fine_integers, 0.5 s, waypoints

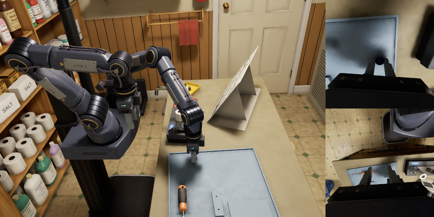R 251 -313 300, 0 1 -100, 0 100 1, 42. L 462 -220 27, 0 0 -100, 6 100 0, 25. Base. Camera 489 -1052 867, -14 81 -57, 99 10 -10
25144,-31327,30036,-54,31383,102,4246,46186,-21954,2696,-1009,-31380,-63,2480,0,0,0

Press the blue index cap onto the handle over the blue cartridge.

25139,-31325,30036,-55,31385,102,4246,45748,-20813,7417,-1008,-31391,-46,0,-3,-7,1
